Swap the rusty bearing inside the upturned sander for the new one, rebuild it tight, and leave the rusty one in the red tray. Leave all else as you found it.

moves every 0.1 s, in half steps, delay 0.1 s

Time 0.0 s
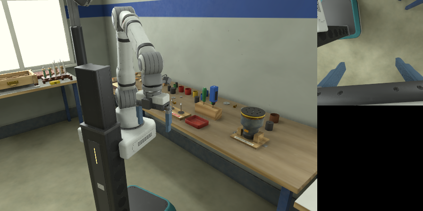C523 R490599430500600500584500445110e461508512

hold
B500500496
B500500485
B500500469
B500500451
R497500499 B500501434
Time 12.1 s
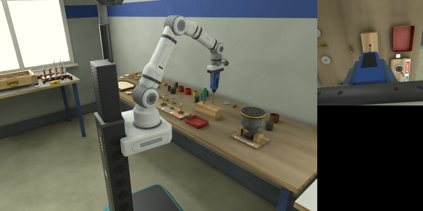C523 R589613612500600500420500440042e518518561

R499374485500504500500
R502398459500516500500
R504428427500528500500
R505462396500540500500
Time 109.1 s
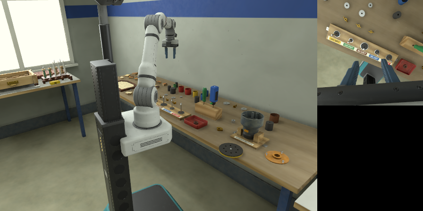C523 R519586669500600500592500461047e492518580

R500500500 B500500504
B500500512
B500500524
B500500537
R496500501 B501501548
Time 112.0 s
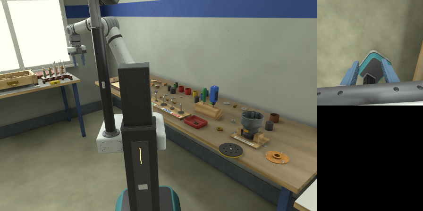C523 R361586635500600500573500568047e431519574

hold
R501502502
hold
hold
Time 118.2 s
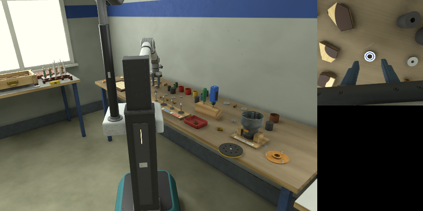C523 R488664754500600500584500446047e478559674

hold
R497514497
R494532496
R497552497
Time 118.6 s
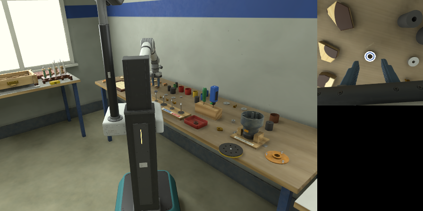C523 R488668753500600500584500446047e477560674

R499564498
R499560498
R500542500
R500518500
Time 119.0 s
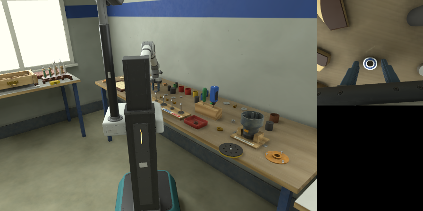C523 R488679753500600500584500446047e478567677

hold
R500500500
R500500500500500500460
R500500500500500500460
R500498500500500500460
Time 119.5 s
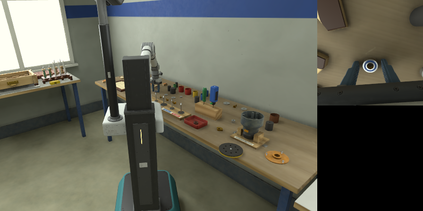C523 R488680753500600500584500446047e478568678

hold
R500500500500500500462
hold
hold
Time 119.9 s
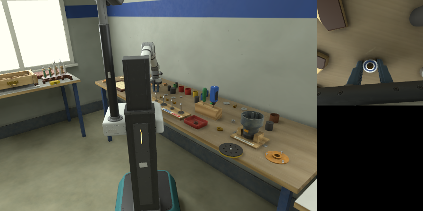C523 R488680753500600500584500446030e478568678

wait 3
R500484500
R500466500
R499444498
R499434498
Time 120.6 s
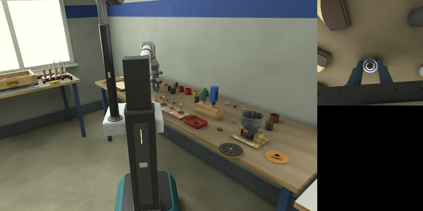C523 R488676753500600500584500446030e477564676

R499440498
R500458500
R500478500
hold
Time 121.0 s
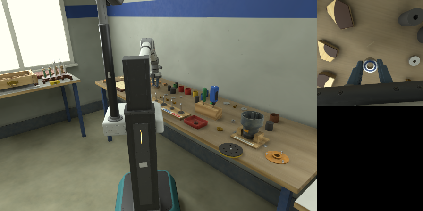C523 R488664753500600500584500446030e477558673

hold
hold
R502480499
R502458499
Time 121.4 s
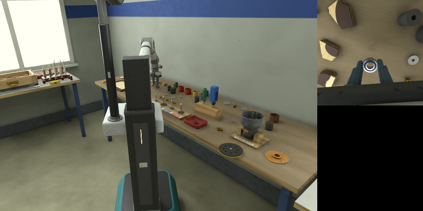C523 R488663753500600500584500446030e477558673

R499432498
R499418498
R499426498
R499448498
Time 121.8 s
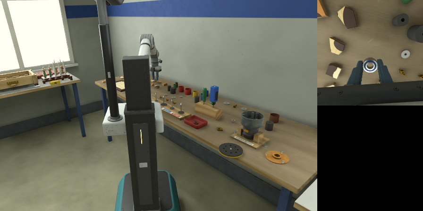C523 R488648753500600500584500446030e476551669

R500474500
R500490500
hold
hold
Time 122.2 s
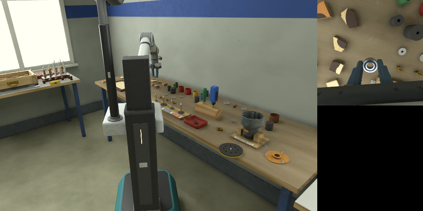C523 R488644753500600500584500446030e476549668

R500500500
B493500500
B481500500
B468500500
B458500500
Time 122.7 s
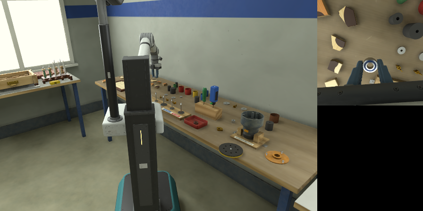C523 R488645748500600500584500446030e477549660

B451500501
B447500501
B447500501
B451500501
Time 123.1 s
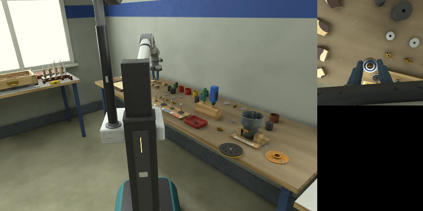C523 R489644726500600500584500446030e478549638

B459500501
B469500501
B482500501
hold
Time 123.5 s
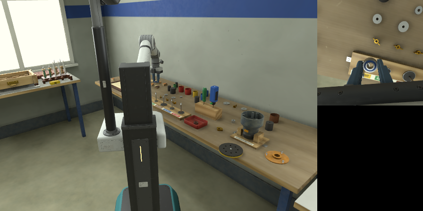C523 R490644710500600500584500446030e479549625

hold
hold
hold
hold
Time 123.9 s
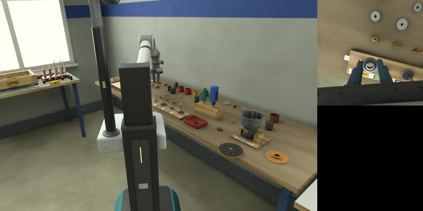C523 R490644710500600500584500446030e479549625

hold
hold
hold
B500500498
B500500492
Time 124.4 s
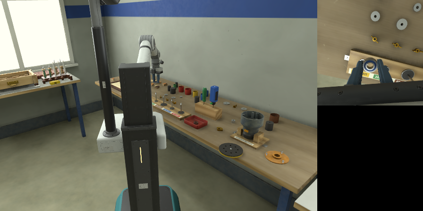C523 R490644710500600500584500446030e479549625

B500500482
B500500468
R504500499 B500499456
B500499446
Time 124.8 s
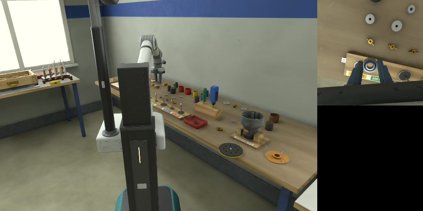C523 R499644709500600500581500441030e483549624

R502500499 B500498435
R502498499 B500496425
B500495416
R502500499 B500493408
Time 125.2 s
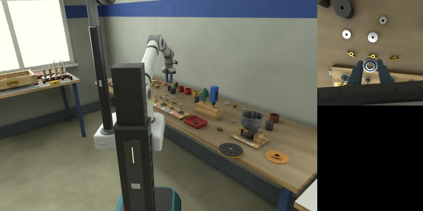C523 R525644702500600500571500430030e496549621

B500491402
B501488398
B501485396
R502498499 B502482395
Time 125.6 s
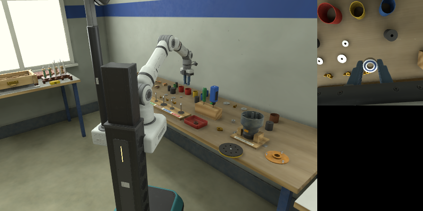C523 R562644684500600500552500415030e515549612

B501479399
B501476402
B500472406
B500469411
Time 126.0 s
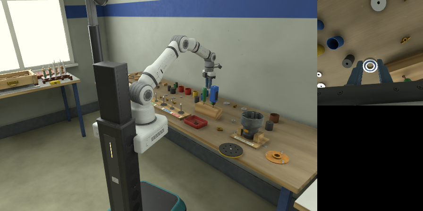C523 R598644656500600500528500404030e533549599

B501465418
B501461424
B500458433
B499456440
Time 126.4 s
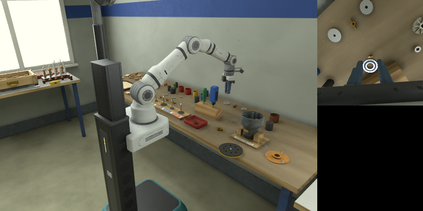C523 R623644626500600500505500400030e547549585

R498500501 B498452451
B497450461
R497498503 B497448464
B497447464
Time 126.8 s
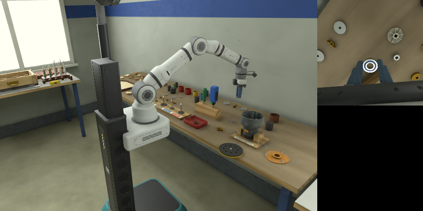C523 R632644610500600500494500400030e552549578

B498446468
B499445473
R498498501
hold
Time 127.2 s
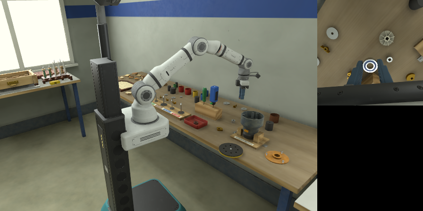C523 R633644604500600500491500400030e552549575

hold
hold
hold
hold
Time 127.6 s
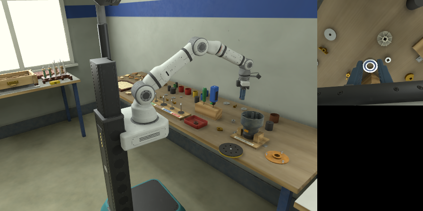C523 R634644602500600500489500401030e552549574

hold
hold
R498498501
hold
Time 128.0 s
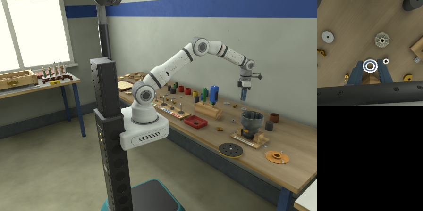C523 R634644600500600500488500401030e553549573

R499496490500504500500 B500500500
R496492472500508500500
R492478435500518500500
R486472431500524500500
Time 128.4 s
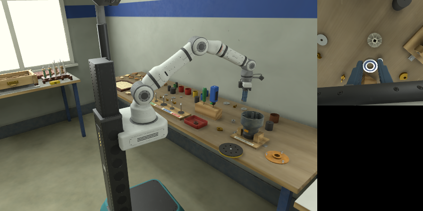C523 R633642590500600500480500402030e551546568

R482470415500528500500
R480462390500532500500
R482464379500534500500
R483472376498532501500
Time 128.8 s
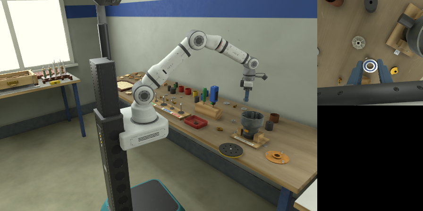C523 R630635571500600501458501409030e546537558

R483478374498528501500
R482484373500524500500
R485492380500520500500
R486498397498516501500
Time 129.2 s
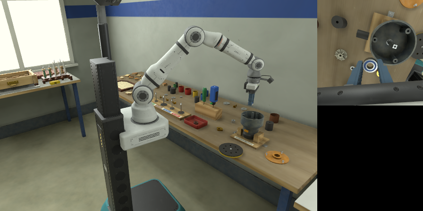C523 R626632544500600501442501418030e542532545

R491508427498510501500
R494520460500506500500
R498524484
hold
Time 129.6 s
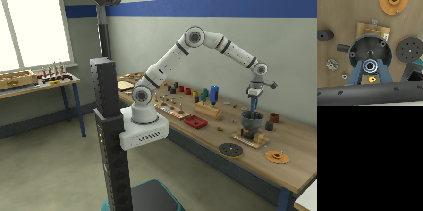C523 R625635534500600500438500421030e542533541

R499502498
hold
hold
R501502502
R501504502501492502500
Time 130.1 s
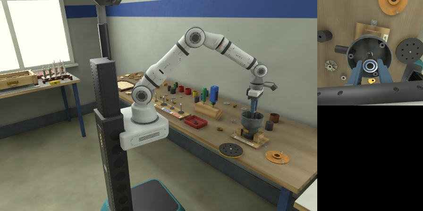C523 R625636534500600500438500421030e543533541

R502506499501456502500
R502508499500418500500
R500508500500400500500
R499506503498410501500
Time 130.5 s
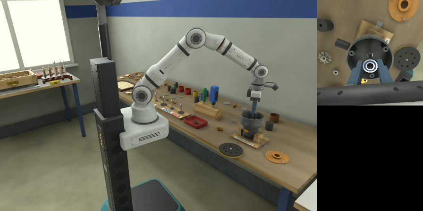C523 R625637534499600501475500403030e544534541

R498506501498482501500
R498510501500560500500
R499508498500598500500
R499506496500604500500
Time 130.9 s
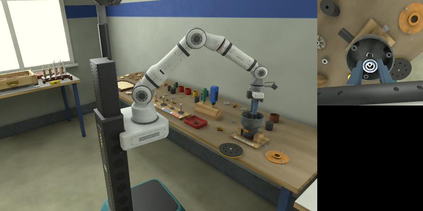C523 R625638534499600500472500404030e544534541

R499508496500606500500
R499510496500608500500
R499512498500608500500
R499514498500592500500
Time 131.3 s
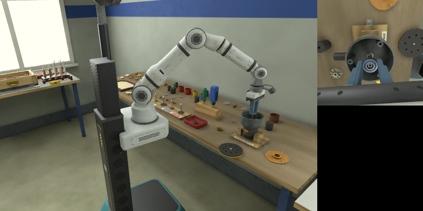C523 R625639534500600501412500452030e544534540

R499514498500520500500
R501514497500442500500
R502514499498402501500
R500510500498402501500
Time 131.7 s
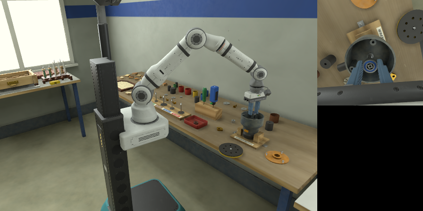C523 R625640534500600501413501450029e544535540

R500508500499436503500
hold
R497506499500494500500
hold
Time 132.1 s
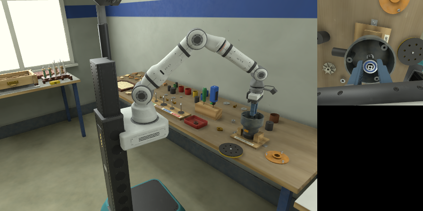C523 R625641534499600500438500422028e545535540

hold
R497508499501456502500
R498512501499412503500
R498514501498394501500
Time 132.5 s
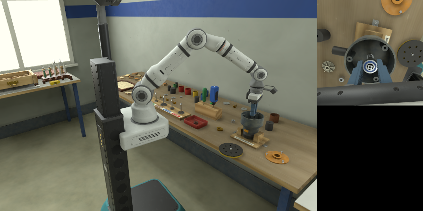C523 R625641534500600501456500410028e545535541

R497514499500406500500
R497516499501480502500
R499516496499558503500
R499518496499596503500
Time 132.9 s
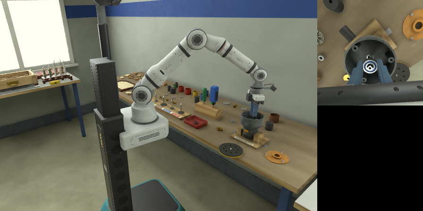C523 R625642534500600500489500401028e545536541

R499518496500606500500
R499518496500608500500
R497518497501606502500
R499518498501606502500
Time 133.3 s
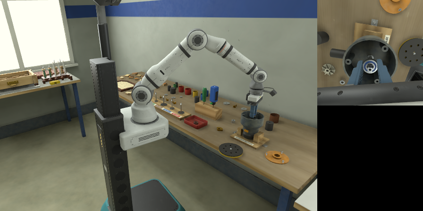C523 R625643534500600500423500436028e546536540

R499518498500592500500
R499518498500520500500
R500518500498442501500
R500520500498402501500
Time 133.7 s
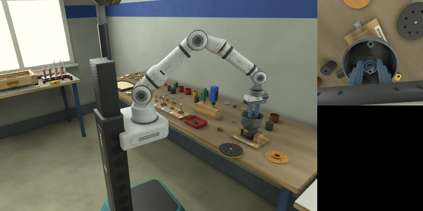C523 R625645533500600501406501467028e546536540

R500520500498394501500
R499518498500392500500
R499518498499392503500
R499518498499392503500
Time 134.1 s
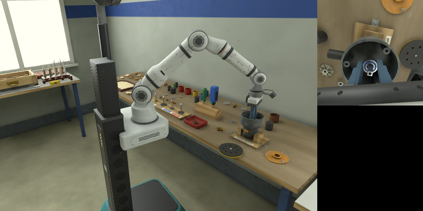C523 R625646534500600501456501410028e547537540

R497518499498406501500
R499518496500480500500
R499518496501558502500
R499518496499596503500
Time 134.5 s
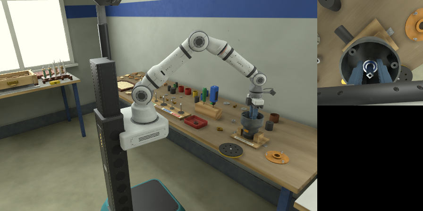C523 R625648534500600501489501401028e548538540

R499518496498606501500
R499518496500608500500
R499518496501606502500
R499518496501606502500
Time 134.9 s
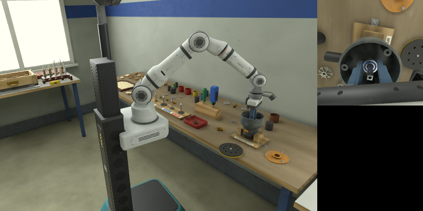C523 R625649534500600501423500436028e548538540

R499518498500592500500
R499516498500520500500
R501516497498442501500
R502514499498402501500
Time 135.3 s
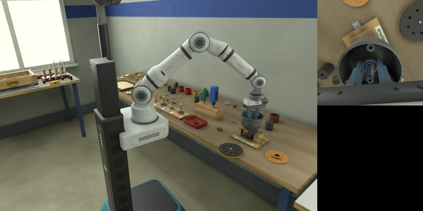C523 R625651533500600501406500467028e549539540

R500512500498400501500
R499510498498436501500
R499508498500476500500
R499508498500494500500
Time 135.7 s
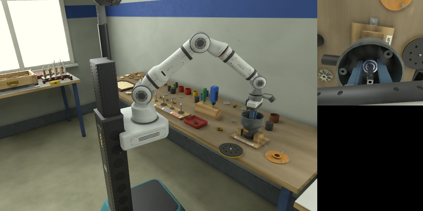C523 R625651534500600500437500422028e549539540

hold
R499506498498498501515
R499504498
R499500498
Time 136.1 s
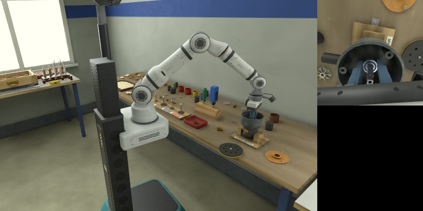C523 R625651534500600500438500422029e549539540

R499498498
hold
hold
hold
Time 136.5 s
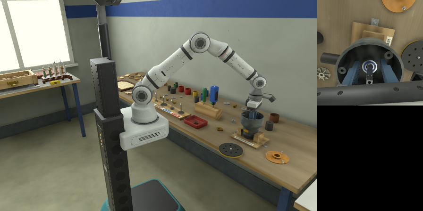C523 R625651533499600500438500421043e549539540

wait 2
R500480500
R500456500
R498426501
R499410503500498500526
